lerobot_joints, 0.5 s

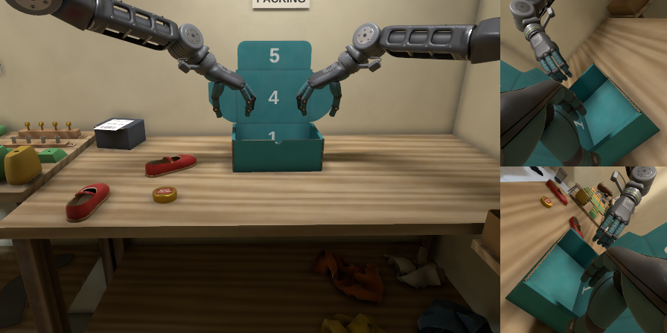R joints 8 39 -42 110 59 -53 -57, 386 -82 150, 21 6 -98, 1 100 7, 63, tips 15 8 124, 21 85 125, 3 86 125, -12 86 121. L joints 25 59 -63 111 79 -37 -62, 382 154 149, 20 -7 -98, 1 100 -7, 62, tips 15 -8 124, 21 -85 125, 4 -85 125, -12 -86 122. Torso joints 558. Base. Camera -640 119 397, 93 -1 -37, -1 -100 0
{"right_j1.pos": 8.1, "right_j2.pos": 38.8, "right_j3.pos": -42.3, "right_j4.pos": 110.3, "right_j5.pos": 58.7, "right_j6.pos": -53.2, "right_j7.pos": -56.9, "right_grip.pos": 65, "right_thumb_x.pos": 15.4, "right_thumb_y.pos": 7.5, "right_thumb_z.pos": 124.1, "right_index_x.pos": 20.8, "right_index_y.pos": 85.0, "right_index_z.pos": 125.4, "right_middle_x.pos": 3.5, "right_middle_y.pos": 85.6, "right_middle_z.pos": 125.1, "right_ring_x.pos": -12.5, "right_ring_y.pos": 85.7, "right_ring_z.pos": 121.4, "left_j1.pos": 24.6, "left_j2.pos": 58.7, "left_j3.pos": -63.3, "left_j4.pos": 110.6, "left_j5.pos": 79.3, "left_j6.pos": -36.5, "left_j7.pos": -62.1, "left_grip.pos": 65, "left_thumb_x.pos": 14.8, "left_thumb_y.pos": -7.9, "left_thumb_z.pos": 124.2, "left_index_x.pos": 21.1, "left_index_y.pos": -85.5, "left_index_z.pos": 125.2, "left_middle_x.pos": 3.7, "left_middle_y.pos": -85.3, "left_middle_z.pos": 125.1, "left_ring_x.pos": -12.3, "left_ring_y.pos": -85.9, "left_ring_z.pos": 121.6, "t1.pos": 557.9, "forward.pos": 0.0, "left.pos": 0.0, "turn_left.pos": 0.0}

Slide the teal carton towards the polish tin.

{"right_j1.pos": 1.9, "right_j2.pos": 41.0, "right_j3.pos": -38.2, "right_j4.pos": 106.8, "right_j5.pos": 71.3, "right_j6.pos": -43.6, "right_j7.pos": -64.5, "right_grip.pos": 65, "right_thumb_x.pos": 15.5, "right_thumb_y.pos": 7.6, "right_thumb_z.pos": 124.2, "right_index_x.pos": 20.7, "right_index_y.pos": 85.3, "right_index_z.pos": 125.9, "right_middle_x.pos": 3.5, "right_middle_y.pos": 85.6, "right_middle_z.pos": 125.0, "right_ring_x.pos": -13.0, "right_ring_y.pos": 85.9, "right_ring_z.pos": 122.1, "left_j1.pos": 16.6, "left_j2.pos": 60.6, "left_j3.pos": -59.3, "left_j4.pos": 106.5, "left_j5.pos": 98.6, "left_j6.pos": -27.7, "left_j7.pos": -77.2, "left_grip.pos": 65, "left_thumb_x.pos": 14.8, "left_thumb_y.pos": -7.3, "left_thumb_z.pos": 123.8, "left_index_x.pos": 21.0, "left_index_y.pos": -85.5, "left_index_z.pos": 125.2, "left_middle_x.pos": 3.7, "left_middle_y.pos": -85.4, "left_middle_z.pos": 124.6, "left_ring_x.pos": -12.2, "left_ring_y.pos": -85.4, "left_ring_z.pos": 121.4, "t1.pos": 557.8, "forward.pos": 0.1, "left.pos": 0.0, "turn_left.pos": 0.0}
